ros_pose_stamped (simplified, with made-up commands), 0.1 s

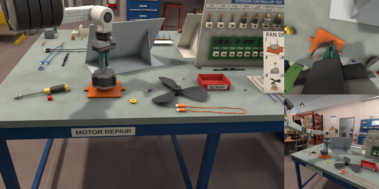R 866 -5 991, 0 0 -100, 80 -60 0, 9. Base. Camera -205 -300 1479, 86 9 -51, 12 -99 4
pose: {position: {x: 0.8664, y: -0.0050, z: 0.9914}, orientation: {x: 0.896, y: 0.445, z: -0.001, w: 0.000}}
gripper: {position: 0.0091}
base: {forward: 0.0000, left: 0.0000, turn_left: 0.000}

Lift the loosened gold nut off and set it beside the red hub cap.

pose: {position: {x: 0.8666, y: -0.0049, z: 1.0000}, orientation: {x: 0.896, y: 0.443, z: -0.001, w: 0.000}}
gripper: {position: 0.0000}
